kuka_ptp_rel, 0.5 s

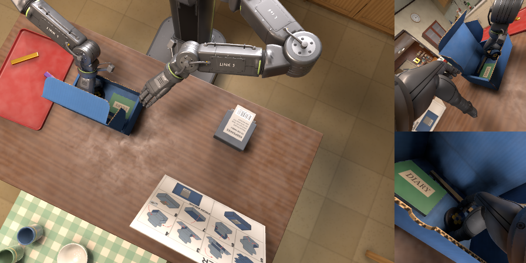R joints 92 41 -116 115 39 -63 93, 512 -126 15, 1 0 -100, 100 2 1, 58, tips 12 3 104, 21 75 105, 5 71 105, -9 36 47, -19 36 42. L joints 110 63 -109 138 56 -48 57, 440 118 176, 17 -12 -98, -81 55 -21, 81, tips 13 11 103, 18 -88 104, 4 -89 105, -10 -90 102, -24 -87 86. Torso joints 656. Base. Camera 607 341 1047, -12 -5 -99, -41 91 1

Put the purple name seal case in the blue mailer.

R: PTP_REL {A1 9.66, A2 5.53, A3 3.95, A4 8.50, A5 11.09, A6 -5.77, A7 -5.07}
R: GRIP(56.8)
R: SET_thumb({thumb_x 1.0, thumb_y 3.0, thumb_z 0.2})
R: SET_index({index_x 0.0, index_y -1.6, index_z -0.5})
R: SET_middle({middle_x 0.1, middle_y -1.0, middle_z -1.1})
R: SET_ring({ring_x 0.1, ring_y -1.2, ring_z 3.5})
R: SET_little({little_x 0.7, little_y -2.5, little_z 2.6})
L: PTP_REL {A1 -0.48, A2 0.05, A3 -0.17, A4 0.21, A5 -0.93, A6 0.06, A7 0.45}
SET_torso({t1 3.3})
